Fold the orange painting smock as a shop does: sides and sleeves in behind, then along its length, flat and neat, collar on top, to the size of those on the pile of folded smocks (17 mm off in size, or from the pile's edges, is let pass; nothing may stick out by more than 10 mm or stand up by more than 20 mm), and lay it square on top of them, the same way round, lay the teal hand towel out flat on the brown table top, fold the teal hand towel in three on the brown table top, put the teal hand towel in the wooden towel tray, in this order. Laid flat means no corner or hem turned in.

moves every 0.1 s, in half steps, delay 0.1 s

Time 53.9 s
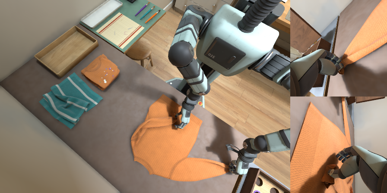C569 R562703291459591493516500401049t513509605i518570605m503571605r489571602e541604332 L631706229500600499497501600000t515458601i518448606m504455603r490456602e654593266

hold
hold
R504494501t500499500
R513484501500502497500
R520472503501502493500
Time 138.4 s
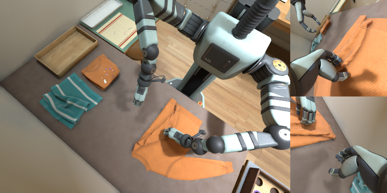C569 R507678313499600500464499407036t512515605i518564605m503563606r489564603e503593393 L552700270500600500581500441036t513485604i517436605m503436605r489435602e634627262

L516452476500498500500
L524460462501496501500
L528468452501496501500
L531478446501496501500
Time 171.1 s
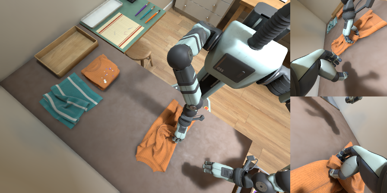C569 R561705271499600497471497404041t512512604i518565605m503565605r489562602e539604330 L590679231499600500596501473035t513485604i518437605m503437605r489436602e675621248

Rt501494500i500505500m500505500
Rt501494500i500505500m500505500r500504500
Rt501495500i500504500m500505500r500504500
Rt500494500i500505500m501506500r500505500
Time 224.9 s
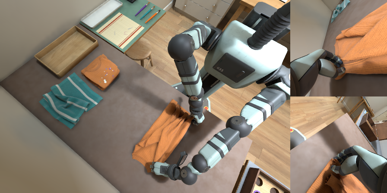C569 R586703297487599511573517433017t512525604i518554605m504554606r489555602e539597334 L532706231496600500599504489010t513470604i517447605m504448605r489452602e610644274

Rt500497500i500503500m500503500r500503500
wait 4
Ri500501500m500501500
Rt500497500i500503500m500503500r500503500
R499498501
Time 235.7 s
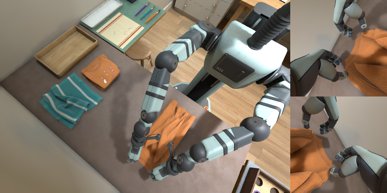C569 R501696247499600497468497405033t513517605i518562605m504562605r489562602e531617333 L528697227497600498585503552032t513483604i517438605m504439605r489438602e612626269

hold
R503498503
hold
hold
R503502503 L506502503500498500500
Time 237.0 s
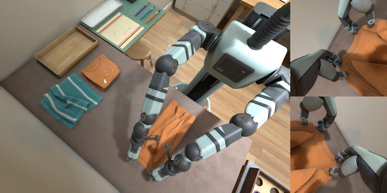C569 R500704248500600500463500407033t513517605i518562605m504562605r489562602e532622331 L529704226500600500581500559032t513483604i517438605m504439605r489438602e607635275

R500510503 L508508503
L507504504500498500500
hold
hold
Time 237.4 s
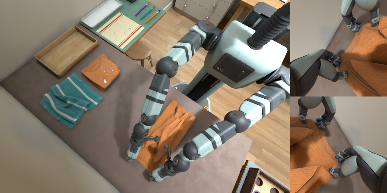C569 R500706249500600501461501408032t513517604i518562605m504562605r489562602e532624330 L529706225501600501579499561031t513482604i517438605m504439605r489438602e605639279

Rt499500500
Rt499502500i500498500m500499500r500498500 Lt500500501i500501500m500502500r500502500
R501504504t500505499i500497499r500495500 Lt500497500i500502500r500504500
R503504506t500513497i500492498m500497499r500494500 L507502504t501488498i500507499m500504499r500506500
Rt501521494i500488497m500494498r500495500 Lt502479494i500512497m500506498r500505500
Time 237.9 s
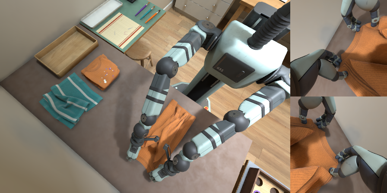C569 R500706249500600502461502408029t513519604i518559605m504561605r489559602e532624330 L529706225501600501579499561029t513482604i517440605m504440605r489441602e605639278

Rt501520494 Lr500504500
Rt501511497r500497500 Lt501492498i500505499r500504500
Rt500500501i500499500m500498500r500497500 Lt499503502i500499501m500502501
Rt499494503i500502501m500498501r500496500 L507498504t499506503m500501501r500503500
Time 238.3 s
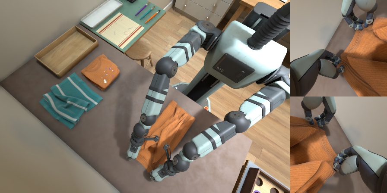C569 R500707249500600502462502408003t514537599i518549603m503556603r489555602e532624330 L529706225501600501579499561005t514465600i517449603m504445603r489446602e605639278

Rt499493503i500502502 Lt499506502i500498501
Rt499493503i500503502m500500501r500499500 Lt499506502i500497501m500499500r501500500
R503500503t499491503i500505502m500501501r500504500 L508500506t499508502i500496501m500498501r500496500
Rt499489503i500506501m500502501r500506500 Lt499510502i500495501m500497501r500494500
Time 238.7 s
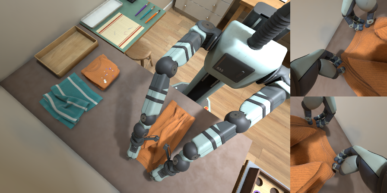C569 R500706249500600501462501408009t513532602i518551604m503555604r489552602e532624330 L529706225501600501579499561010t513469602i517447604m504446604r489448602e605638278

Rt500489502 L507500504t499510502m500497501
Rt500490501r500503500 Lt500509502r500497500
Rt500491501m500501500 Lt500508501
Rt500492501i500501500 Lt500507501
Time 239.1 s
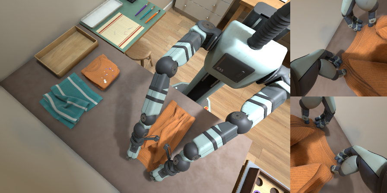C569 R500706249500600501462501408021t513523604i518557605m503557605r489558602e532624330 L530706225501600501579499561021t513477604i517443605m504443605r489442602e606637277

Rt500498501i500499500m500499500r500498500 Lt500502501i500501500m500502500r500502500
R504502504t500506499i500496499m500497499r500495500 L507502504t500496500r500504500
Rt501515496i500492498m500495498r500494500 Lt501487497i500506499m500504499r500505500
R503504506t502522493i499488497m500494498r500495500 L507502504t502479493i500510497m500506497r500505500
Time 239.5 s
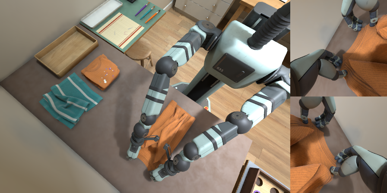C569 R500706250500600502462502408020t512523604i518555605m503556605r489555602e532623331 L530706226501600501579499561021t513477604i517444605m504444605r490445602e606637277

Rt502519493i499490497m500495498 L507502504t502479492i500512496m500506497
Rt501512496i500493498m500496499r500497500 Lm500505498r500503500
Rt501505499m500496500r500497500 Lt501492498i500505499
R503496503t500500501i500497499m500498500 Lt500494498m500502500r500502500
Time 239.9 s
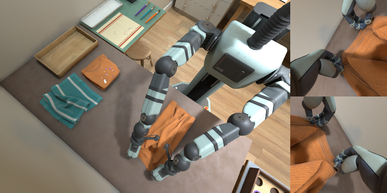C569 R500707250500600502462502408000t514540599i517547603m503550603r489551602e531623331 L530706226501600501579498561000t514462600i518451603m504449603r490449602e607636275

Rm500498500r500497500 Lt500493498i499506499r500502500
R503498503t500499501i500497499m500499500r500497500 L507500504t500492497i499508498m500503500r500503500
Rt501501500i500496499
R503498506t501508497i500492498m500497500 L508500506t501490496i500509497m500504500r500503500
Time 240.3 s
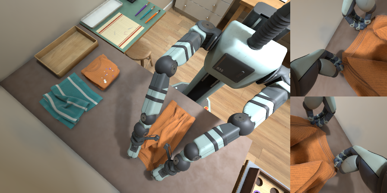C569 R500707250500600501462501408000t513539600i518547603m503548603r489547602e531623331 L530706226501600501579499561000t514462601i517451604m504451603r490452602e607636275

Rm500497499r500499500 Lm500504499
Rm500497499r500499500 Lt501491496
Rt501504499i499494498m500498500r500498500 Lt500493497i499508497m500503499r500501500
Rt502507497i499491497m500497500 L507500504t501489496i499510497m500504499r500501500
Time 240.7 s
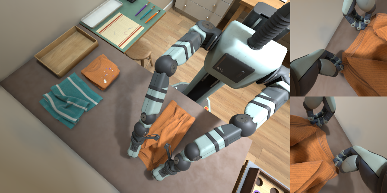C569 R500707251500600501462501408000t513541600i518547604m503546603r489545602e531623331 L530706226501600501579499561000t514461601i518451604m503452604r489454602e608635274

R503498503t502509496i499490496m500497499r500498500 Lt501489495
R504498504t502510496m500497499 L508500506t501488494i500511496r500501500
Ri499490496m500497499r500498500 L508500506t501487494i500512496m501505498r500502500
hold
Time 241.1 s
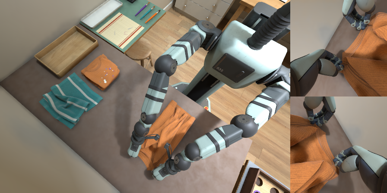C569 R501707251500600501462501408000t513542600i518546604m503545603r489543602e531622331 L531706226501600501579499561000t514461601i518451605m503453604r489455602e609634273

Ri498489496m501497499
Rt502510495m501496499 Li498512495m500505498
Rr500499500 Lt501486493r500501500
Ri500488495m500496498
Rt503511495 Lm500505498
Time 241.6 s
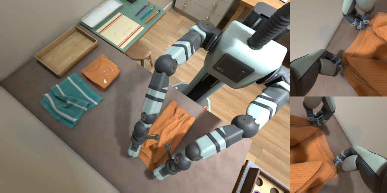C569 R501706251500600501462501408000t512542601i517546605m504544604r489542602e531622332 L531706226501600501579499561000t514461602i517451605m504453604r489456602e609634273

hold
R503500503
Ri498488495r500499500
hold
Rt503511494
R501500501m500496498
R501500499
R499502496
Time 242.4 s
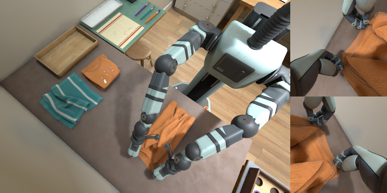C569 R501707251500600501462501408000t512542601i517546605m503544604r489541602e531622332 L531706226501600501579499561000t514461602i517451605m503453604r489457602e609634273

R496500493
R494500489
R493500487
R493500487
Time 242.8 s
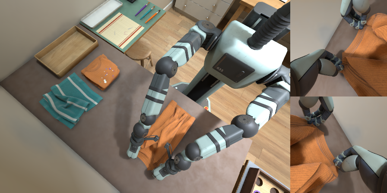C569 R499707249500600501462501408000t512542601i517545605m503543604r489541602e532625330 L531706226501600501579499561000t514461602i517451605m503453604r489457602e609634273

R494500489
R497500492
R499498496
R500490500
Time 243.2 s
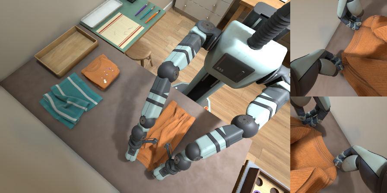C569 R497707246500600501462502408000t511542601i517545605m503543604r489541602e535629327 L531706226501600501579499561000t514461602i517451605m503453604r489457602e609634273

R500482503
R503474506
R507472510
R506476514494500503500t503506497i500491496m501498499r500502500
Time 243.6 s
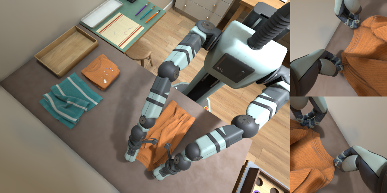C569 R497704246500600502462502408000t512542601i517545605m503543604r489541602e534627328 L531706226501600501579499561000t514461602i517451605m503453604r489457602e609634273

R510482518487500504500t502498501i500497498m500501500r500505500
R513488518489500503500t501487503i501505500m500507501r500510500
R513494518t500489503i501503500m500504501r500506500
R513498516t500487503i501505501m500506501r500507500e489498511
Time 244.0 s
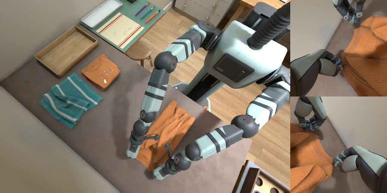C569 R499700249498600495462494408000t512536602i517547605m503547604r489547602e529617334 L531706227501600501579499561000t514461602i517451605m503453604r489457602e609634273

R510498513t500494501i500503501m501503501r500503500
R508500511t501494501i500505501m500506501r500506500
R508498509t501493500i500507500m500508500r500507500
R506498506t500490501i500509500m500510500r500510500
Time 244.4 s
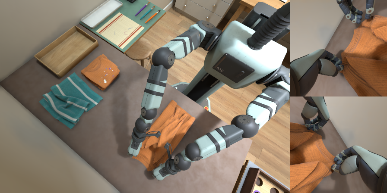C569 R501700252498600495462494408011t512527604i518551606m503551605r489552602e527616336 L531706226501600501579499561000t514461602i517451605m503453604r489457602e609634273

Rt500489500i500511500m500511500r500511500
Rt500491500i500508500
hold
hold
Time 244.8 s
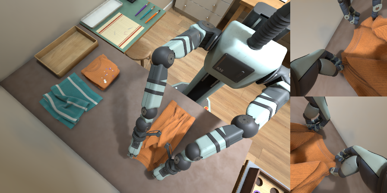C569 R501700252498600495462495408034t513516605i518563606m503563605r489564602e527616337 L531706226501600501579499561000t514461602i517451605m503453604r489457602e609634273

Rt500499500
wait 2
R501502501
R504508501501502501500
R504514501503502500500
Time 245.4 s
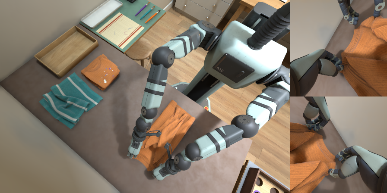C569 R501700252498600495462495408038t513514604i518564606m503565606r489565602e527616337 L531706226501600501579499561000t514461602i517451605m503453604r489457602e609634273

R506518500503502500500
R507520501503504500500
R506520503503504497500
R503516503501502499500
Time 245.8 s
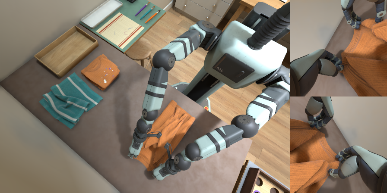C569 R502704252498600497459497409038t513514604i518564606m503565606r489565602e528619334 L531706226501600501579499561000t514461602i517451605m503453604r489457602e609634273

R504512501
R504510501503502500500
hold
R503508503500500500500
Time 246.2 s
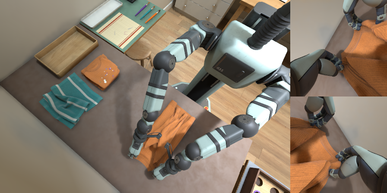C569 R502705252499600498458498409038t512514604i518564606m503565606r489565602e529620334 L531706227501600501579499561000t514461602i517451605m503453604r489457602e609634273

hold
hold
Rt501502501i500498500m500498500r500498500
R503506503t501505500i500496500r500496500
Rt502514498i500491498m500496499r500493500
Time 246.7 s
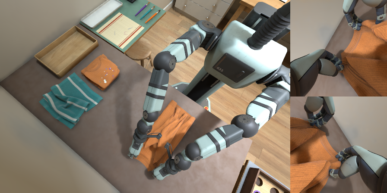C569 R502705252499600498458498409038t512514604i518564606m503564606r489565602e529620334 L531706227501600501579499561000t514461602i517451605m503453604r489457602e609634273

Rt502523494i499487497m500493498r500493500
R503506503t502523494i499487497m500492498r500494500
Rm500493499r500495500
Ri500494499m500494499r500495500
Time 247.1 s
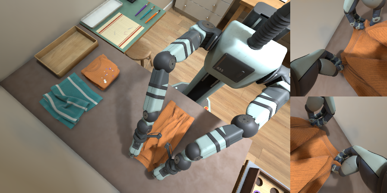C569 R502706252499600499458498409011t513531601i517552603m503558604r489557602e529620334 L531706227501600501579499561000t514461602i517451605m503453604r489457602e609634273

Rt500500501i500498500m500496500r500495500
Rt500497502i500500501r500496500
Rt500495503m500499501r500497500
Rt500495502i500501501
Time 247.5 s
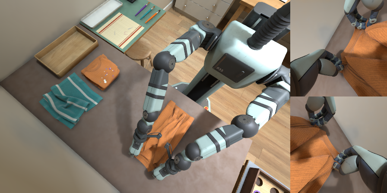C569 R502706252499600498458498409006t513533602i517549604m503554604r489551603e529620334 L531706227501600501579499561000t514461602i517451605m503453604r489457602e609634273

R503502503t499493502i501503501m500501501r500502500
Rt499491502i501506501m500502500r500505500
Rt499490502i501506501m500503500r500506500
Rt499490502
Rt500490502
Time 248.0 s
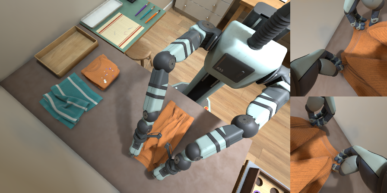C569 R502706252499600498458498409015t513528603i518555605m503556605r489555602e529620334 L531706227501600501579499561000t514461602i517451605m503453604r489457602e609634273

Rt500496501i499500500r500498500
Rt501506499i499495499m500498500r500495500
Rt502515496i499491497m500496499
Rt502520493i500488496m501494498
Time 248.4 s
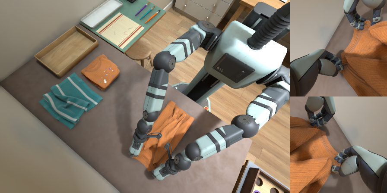C569 R502706252499600498458498409017t513526603i517555605m503556605r489554603e529620334 L531706227501600501579499561000t514461602i517451605m503453604r489457602e609634273

Rr500498500
Ri500494498m500496499r500498500
Rt501510496
Ri500493498m500496499r500498500
R503500503t501511496i500492498m500496499r500498500
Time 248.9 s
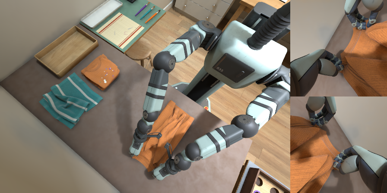C569 R503706252499600498458498409001t514537601i518549603m503552604r489550603e529620334 L531706227501600501579499561000t514461602i517451605m503453604r489457602e609634273

hold
Rt501512495i499491497m500495499r501498500
Ri499490497r501498500
Rt501513494
Rm500495498r500498499
Ri499490496m500495498
Rt501514494
Ri499489496r500499500
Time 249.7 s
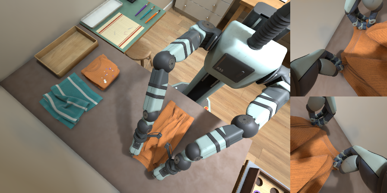C569 R503706253499600498458498409000t513537602i517548605m503550604r490546602e529620334 L531706227501600501579499561000t514461602i517451605m503453604r489457602e609634273

Rm501495498
hold
Rt502515493m500494498r500499500
R501500504m500494498
R501496504 L506496503
R501492504 L508490506
R506484506497500500500i500488495r500499500 L510482507500500503500
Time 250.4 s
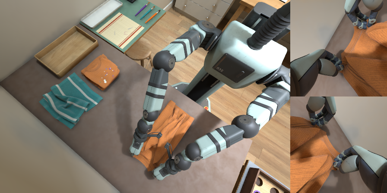C569 R503706253499600498458498409000t513537602i517548605m503549604r490545602e529619334 L531706227501600501579498561000t514461602i517451605m503453604r489457602e609634273

R508474509 L510472510500498506500
R508466511496500499500 L513462516499498507500
R511462514494500500500 L516458518499498507500
R514460517494500500500 L518456521500498506500
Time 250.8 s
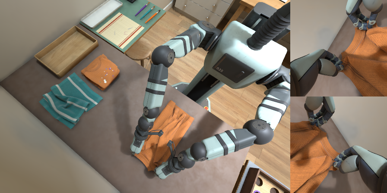C569 R504700254500600495458496409000t513537602i517548605m503549604r490544602e527615337 L533700229497600500578502562000t514461602i517451605m503454604r489457602e615627267

R516462518494500497500 L520456523500498506500
R514464523494500497500 L521458524499498507500
R517464525496500499500 L523460528
R520466526496500499500 L524462530499500504500
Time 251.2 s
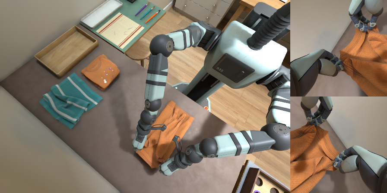C569 R508691259501600491458492410000t513537602i517548605m503549604r490544602e524605345 L537690234492600500577506563000t514461602i517451605m503454604r489457602e624615261

R520466526496500499500 L524464530499498507500
R520468528496498499500 L524464530
R520470528496498499500 L525466528500498506500
R518472530496500499500 L525468531500498506500
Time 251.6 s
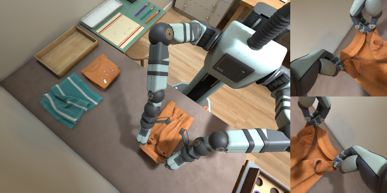C569 R512685264502599487459489409000t513537602i517548605m503549604r490544602e523601350 L541683240489599499576510564000t514461602i517451605m503454604r489457602e629610259

R520472528494500500500 L527468533500498506500
R520472528e491486531 L525470531497498506500
R520474528496500499500 L524474530497498506500
R518480524 L521480527
